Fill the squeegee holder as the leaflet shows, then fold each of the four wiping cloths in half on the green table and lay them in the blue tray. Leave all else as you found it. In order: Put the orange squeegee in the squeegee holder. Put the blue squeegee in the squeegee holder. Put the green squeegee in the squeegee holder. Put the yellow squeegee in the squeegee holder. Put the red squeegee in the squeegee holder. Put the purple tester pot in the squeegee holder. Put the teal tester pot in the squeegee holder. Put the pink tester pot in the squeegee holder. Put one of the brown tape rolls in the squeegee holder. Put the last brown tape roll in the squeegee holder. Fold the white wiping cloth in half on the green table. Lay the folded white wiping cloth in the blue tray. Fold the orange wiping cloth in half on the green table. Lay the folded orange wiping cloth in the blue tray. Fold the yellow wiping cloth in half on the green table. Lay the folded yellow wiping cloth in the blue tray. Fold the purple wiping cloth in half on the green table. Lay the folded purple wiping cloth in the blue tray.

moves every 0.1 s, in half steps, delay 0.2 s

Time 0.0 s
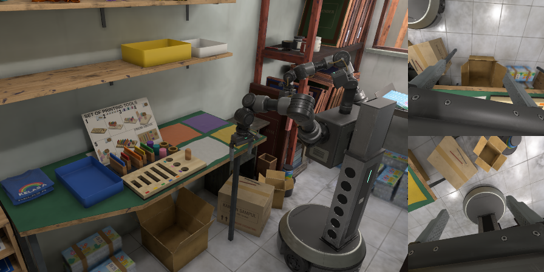C527 R645687717500600500582500557110e713600704 L554697573500600500418500443110e608617543

hold
B500500502
B500500506
B500500513
B500500519
B500500526
L501500497 B500500532
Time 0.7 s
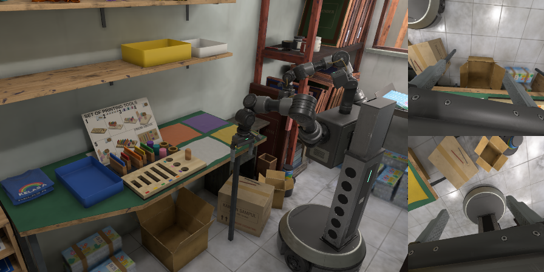C527 R643687716500600500580500559110e712600704 L555697570500600500419500441110e610617541

B500500538
R499500498 B500500543
B500500549
B500500554
B500500559
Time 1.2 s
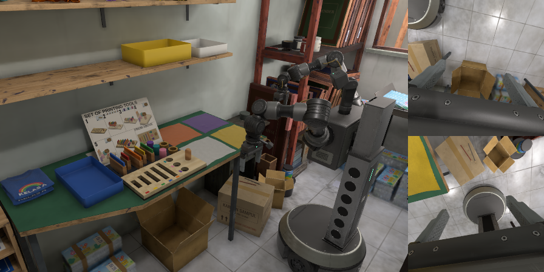C527 R631687705500600500572500570110e702600703 L564697549500600500428500430110e621617529

L501500497 B500500563
B500500568
B500500570
B500500575
B500500577
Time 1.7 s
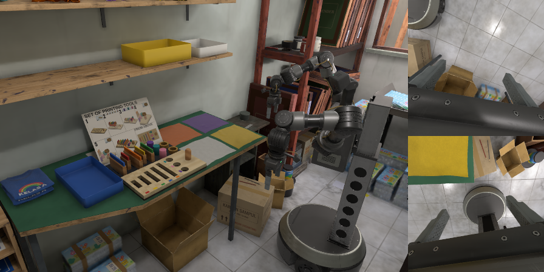C527 R614687684500600500553500585110e684600699 L586697516500600500446500416110e645617511

B500500579
R500500500 L503498501 B500500582
B500500585
B500500585
B500500587
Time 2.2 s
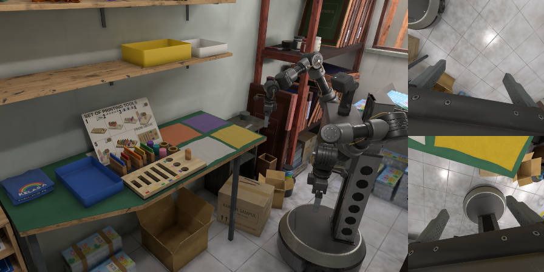C527 R601687653500600500526500597110e664600687 L623697484500600500474500404110e681617497

B500500587
R502498499 B500500585
B500500584
B500500585
B500500583
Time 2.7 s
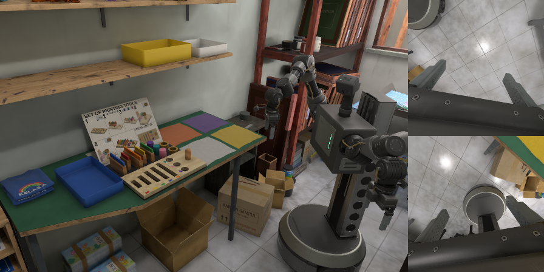C527 R598687616500600500494500600110e646600669 L673697463500600500506500400110e723617493

B500500579
B500500577
B500500574
L500500500 B500500570
B500500567
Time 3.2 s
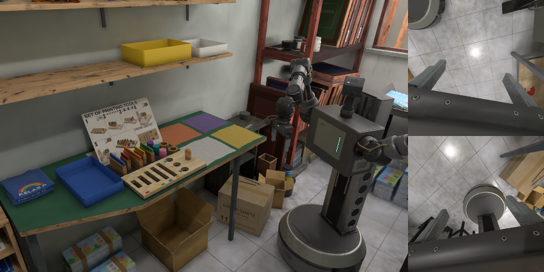C527 R606687582500600500465500594110e636600647 L723697459500600500535500406110e762617503

R498500501 B500500562
B500500557
R499500503 L498498501 B500500552
B500500548
B500500542
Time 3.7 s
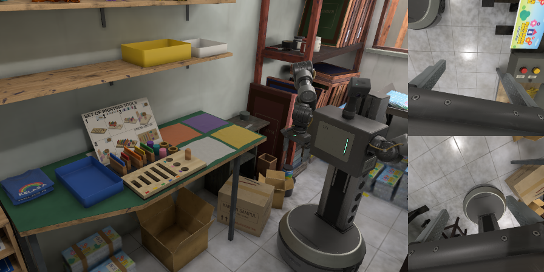C527 R618687558500600500444500583110e633600628 L762697466500600500556500417110e790617519

L498500501 B500500536
R498500501 B500500530
B500500525
B500500518
R499500503 L497500499 B500500511
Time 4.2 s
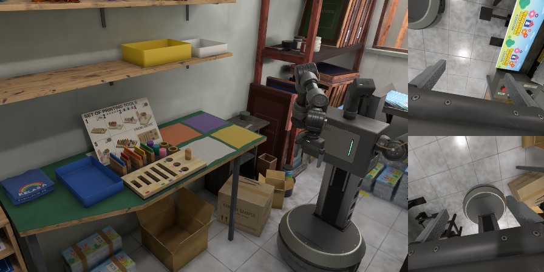C527 R629687546500600500432500574110e633600616 L783697474500600500567500426110e805617532

B500500505
B504500501
L498498501 B513500500
B524500500
B535500500
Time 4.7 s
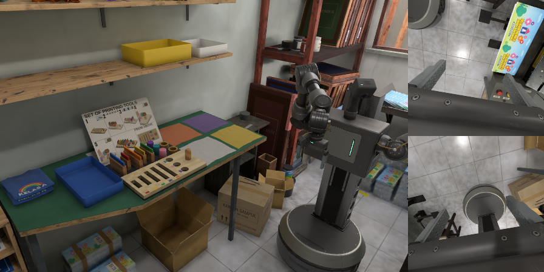C527 R630686543500600500430500572110e633600613 L787697476500600500569500428110e808617535

B544500500
B552500500
B558500500
B564500500
B567500501
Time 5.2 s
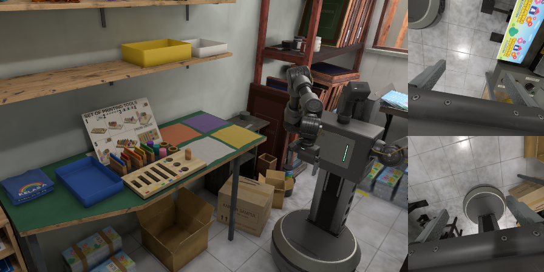C527 R614687528500600500430500572110e619600599 L771697460500600500570500428110e794617521

B567500501
B567500501
B564500501
B560500500
B553500500
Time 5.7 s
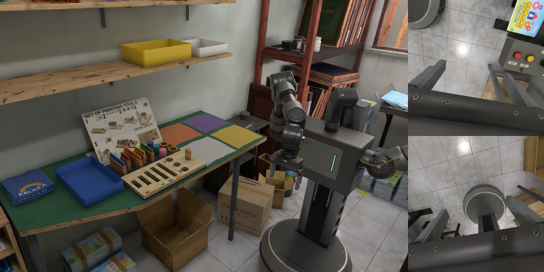C527 R588687502500600500430500572110e593600574 L745697435500600500570500428110e768617496

B545500500
B536500501
B528500500
B516500500
B506500499
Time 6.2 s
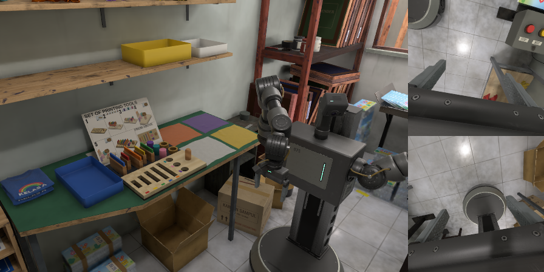C527 R570687484500600500430500571110e574600555 L727697418500600500570500428110e749617478

B502500496
B503500489
B505500482
B508500475
R496502500 B510500468
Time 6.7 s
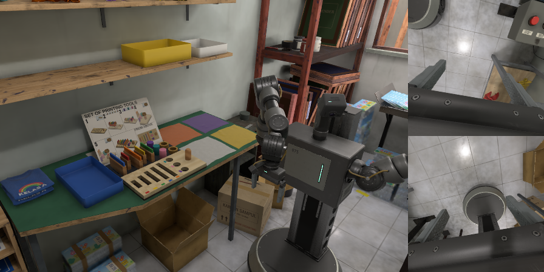C527 R567686484500600500431500573110e570600553 L722697414500600500568500427110e744617473

L497498499 B512500462
B514499457
R498500501 B516499451
B518499445
L498500501 B520499441
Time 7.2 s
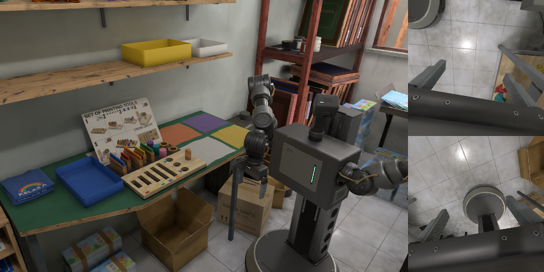C527 R551687492500600500442500582110e565600559 L695697401500600500558500418110e728617458

B522499435
L496500501 B523499431
R499500503 B524498427
B525498423
B526498422
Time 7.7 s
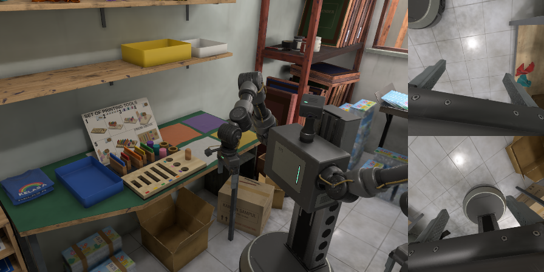C527 R528687510500600500463500593110e557600572 L646697388500600500537500407110e693617436

B527498419
B528498417
B528498416
R499500503 B528498414
B528497414
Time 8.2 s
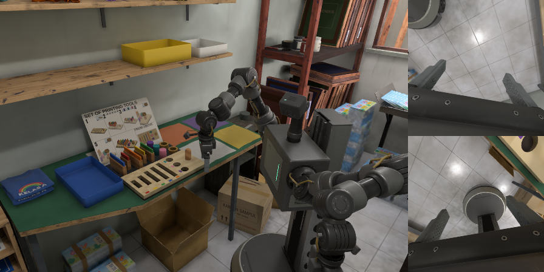C527 R506687541500600500493500600110e553599590 L582697388500600500507500400110e641617420

B528497416
B528498418
B527498421
B526498419
B525498422
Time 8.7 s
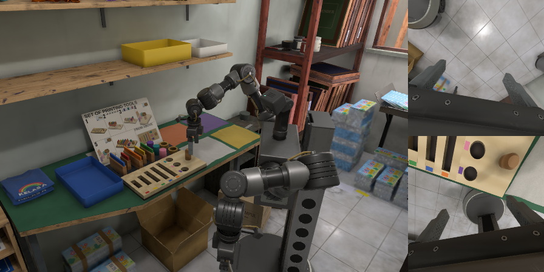C527 R493687578500600500524500597110e553600611 L518697410500600500475500403110e584617421

L501498502 B525498426
B524498429
B522498434
B520498439
B519498444
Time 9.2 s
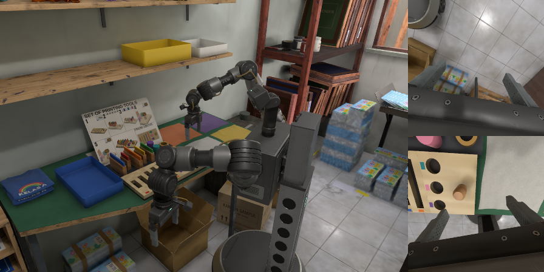C527 R493687614500600500551500586110e560600628 L469697445500600500449500414110e535617438

L502498499 B517498450
R499500498 B515499455
B513499461
L503500497 B511499466
B509499472
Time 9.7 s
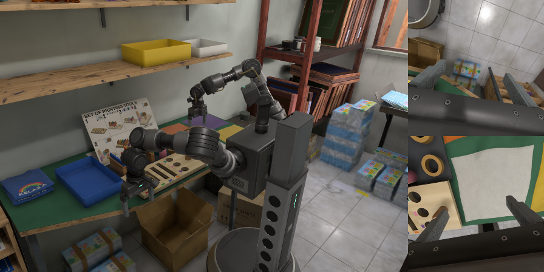C527 R498687638500600500566500575110e567600639 L442697477500600500433500425110e504617458

B506499479
R501498497 B504499486
L503500497 B502499492
hold
hold
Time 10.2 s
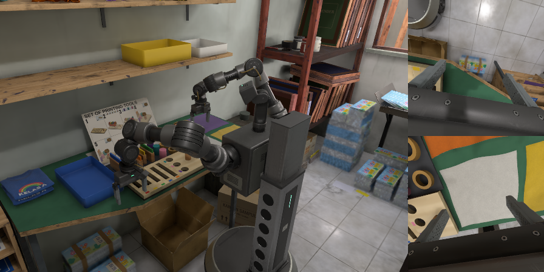C527 R502687647500600500572500569110e571600643 L433697491500600500427500431110e492617469

R500500500
hold
hold
hold
B500500500
R500496500 L500496500
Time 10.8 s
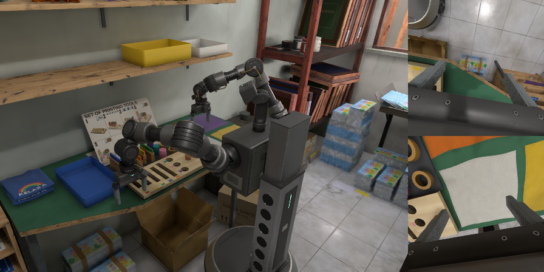C527 R502687647500600500573500569110e571600643 L433697491500600500427500431110e491617469

R500488500e500488500 L500488500e500488500
R500478500e500476500 L500476500e500476500
R500466500e500464500 L502466499e499464498
R503456501e500458500 L503456501e500458500
R501444502e504452499 L500446500e501450504
R500442500e503452497 L500442500e502448506
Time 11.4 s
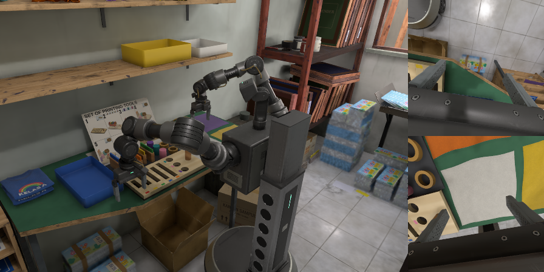C527 R502683647500600500573500569110e571596643 L433693491500600500427500431110e491613470

R500448500e501454497 L500448500e501452504
R500456500e500456500 L501456502e500456500
R500458500e500456500 L500458500e499458498
R500456500e500454500 L500456500e500456500
R502456499e500454500 L500456500e500456500
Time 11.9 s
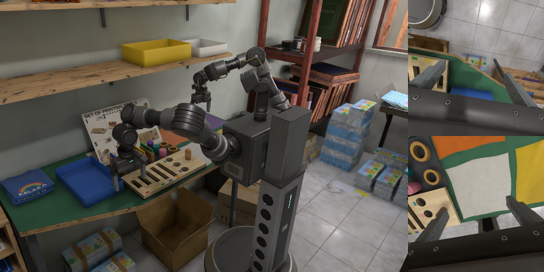C527 R502670647500600500573500569110e572584643 L433680491500600500427500431110e492601470

R502456499e500456500 L502454499e500456500
R501456502e501456502 L502456499e499456498
R501456502e498454501 L500456500e500456500
R500456500e500454500 L501456502e500454500
R500454500e500454500 L501454502e500454500
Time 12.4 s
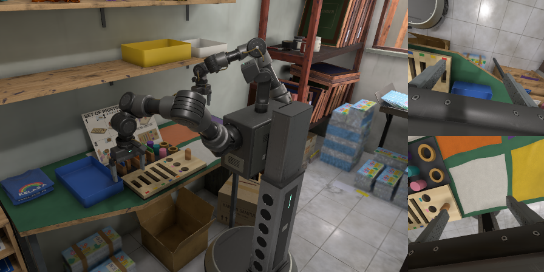C527 R502659647500600500573500569110e572573643 L433669491500600500427500431110e492590470

R500452500e500454500 L500452500e500454500
R500452500e500454500 L500452500e500454500
R500456500e500454500 L500456500e500456500
R500456500e500454500 L500454500e500454500
R500456500e500454500 L500456500e500456500
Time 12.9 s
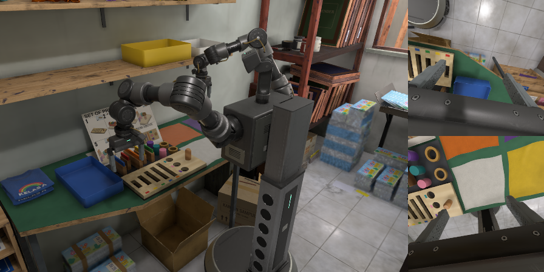C527 R502647647500600500573500569110e572562643 L433658491500600500427500431110e492579470

R500460500e499456503 L500460500e499458498
R503470501e496460506 L503470501e496464495
R503482501e497474503 L501482502e498478494
hold
R500500500 L500498500
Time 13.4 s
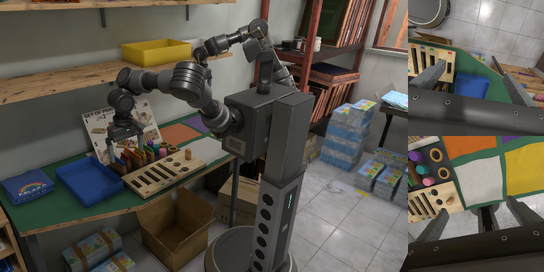C527 R502638647500600500573500569110e571551643 L433648491500600500427500431110e491568470

hold
R500498500
hold
hold
R500492500e500494500 L500492500e500492500
R500480500e500480500 L500480500e500480500
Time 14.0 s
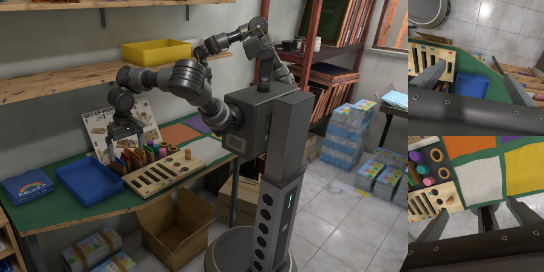C527 R502637647500600500573500569110e571550643 L433647491500600500427500431110e491567469

R500464500e500464500 L500464500e500464500
R503450501e502454499 L502450499e501454502
R503440501e505450496 L502440499e504446505
R500444500e504452499 L500444500e501448504
R500452500e500454500 L501452502e500454500
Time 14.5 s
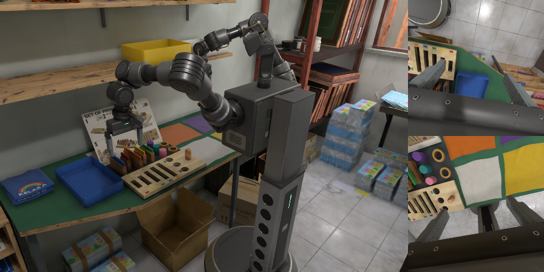C527 R502630647500600500573500569110e571544643 L433641491500600500427500431110e491561470

R500456500e500454500 L501454502e500456500
R500456500e500454500 L500456500e500454500
R500454500e500454500 L500454500e500454500
R500452500e500454500 L502454499e500454500
R501454502e500454500 L500454500e500456500
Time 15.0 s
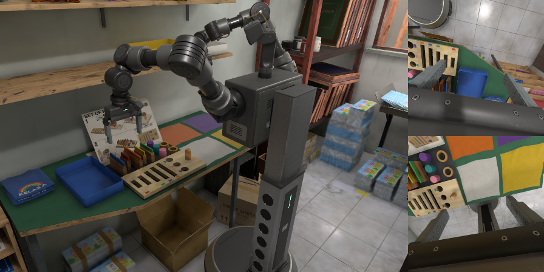C527 R502618647500600500573500569110e572532643 L433628491500600500427500431110e492549470

R501458502e498456501 L500458500e499456498
R500468500e495458504 L500468500e496462495
R500482500e495474504 L501482502e496476495
hold
hold
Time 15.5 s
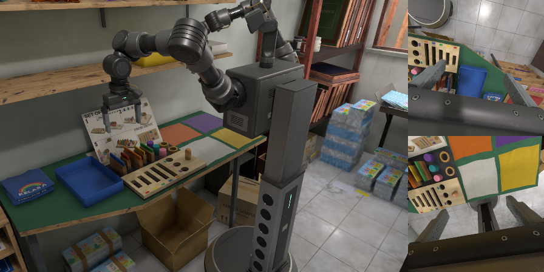C527 R502607647500600500573500569110e571521643 L433618491500600500427500431110e491538470

hold
hold
hold
hold
L499504498502502499500
L499514496504506499500
